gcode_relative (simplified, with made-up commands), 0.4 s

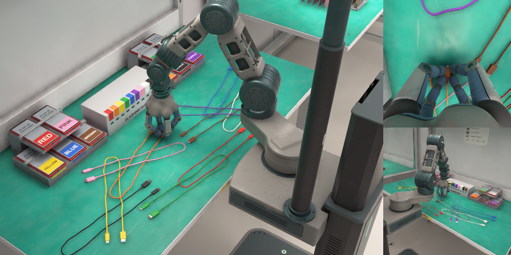R 515 31 18, 0 0 -100, -84 54 0, 15, tips 0 -15 157, 20 0 157, 0 19 158, -16 0 157. Base. Camera -368 1107 1201, 44 -63 -64, -82 -58 0

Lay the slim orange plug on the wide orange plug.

G91 G1 X0.6 Y0.3 Z3.6 A0.0 B0.0 C0.0 S0.4
M100 (thumb) 0.0 1.2 0.0
M100 (index) -1.1 0.0 -0.4
M100 (middle) 0.0 0.0 -1.0
M100 (ring) 0.9 0.0 -0.1
